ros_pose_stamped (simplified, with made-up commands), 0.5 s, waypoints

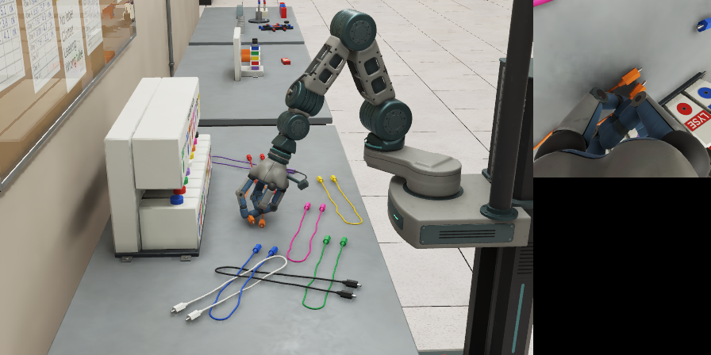R 540 16 15, 42 22 -88, 88 13 46, 0, tips 0 4 148, -23 0 94, 0 19 156, 14 0 121. Base. Camera 565 1698 789, -3 -93 -37, -100 4 -1
pose: {position: {x: 0.5404, y: 0.0163, z: 0.0149}, orientation: {x: 0.619, y: 0.746, z: 0.227, w: 0.094}}
gripper: {position: 0.0000}
thumb: {thumb_x: 0.0000, thumb_y: 0.0043, thumb_z: 0.1479}
index: {index_x: -0.0228, index_y: 0.0000, index_z: 0.0944}
middle: {middle_x: 0.0000, middle_y: 0.0194, middle_z: 0.1557}
ring: {ring_x: 0.0142, ring_y: 0.0000, ring_z: 0.1209}
base: {forward: 0.0000, left: 0.0000, turn_left: 0.000}

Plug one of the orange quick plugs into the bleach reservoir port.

pose: {position: {x: 0.5421, y: 0.0067, z: 0.0501}, orientation: {x: 0.701, y: 0.702, z: 0.121, w: 0.038}}
thumb: {thumb_x: 0.0000, thumb_y: 0.0066, thumb_z: 0.1474}
index: {index_x: -0.0235, index_y: 0.0000, index_z: 0.0986}
middle: {middle_x: 0.0000, middle_y: 0.0060, middle_z: 0.1490}
ring: {ring_x: 0.0213, ring_y: 0.0000, ring_z: 0.1078}
